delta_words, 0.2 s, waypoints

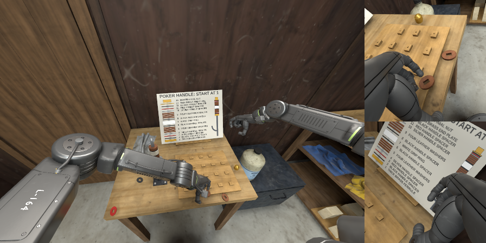R 263 420 448, -31 94 -15, -45 0 89, 26, tips 13 13 91, 13 66 92, 5 37 62, -8 34 56, -18 33 50. L 91 563 207, 14 92 -37, -61 -21 -77, 42, tips 12 -3 99, 13 -77 99, 5 -37 62, -8 -34 56, -18 -33 50. Base. Camera 622, 0 62 78, 100 0 0

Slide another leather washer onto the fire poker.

R open 1t500500500m500500500r500500500l500500500 L down 13 tipaway 0 close 1t500500500i500501500m500500500r500500500l500500500 B500500500
